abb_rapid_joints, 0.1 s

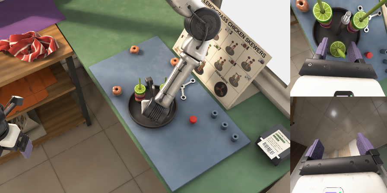R joints 75 6 -89 63 -103 83 -122, 598 20 396, 0 0 -100, 0 100 0, 94. L joints 21 53 -69 82 79 -82 33, 239 381 130, -63 -11 -77, -16 99 0, 56. Torso joints 634. Base. Camera 917 436 1219, -54 -7 -84, -13 99 0
T_ROB_R: MoveAbsJ [75.1,5.5,-89.1,63.3,-103.0,82.9,-121.5], vmax, fine, tool0;
T_ROB_R: g_MoveTo 94.0;
T_ROB_L: MoveAbsJ [21.2,53.2,-69.1,82.1,79.0,-81.9,33.1], vmax, fine, tool0;
T_ROB_L: g_MoveTo 55.8;
Set_torso [634.5];
Set_base [0.0,0.0,0.0];

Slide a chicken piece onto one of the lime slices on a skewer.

T_ROB_R: MoveAbsJ [75.1,5.4,-89.1,63.2,-103.0,82.8,-121.6], vmax, fine, tool0;
T_ROB_L: MoveAbsJ [21.6,57.1,-68.0,88.9,80.1,-84.0,36.1], vmax, fine, tool0;
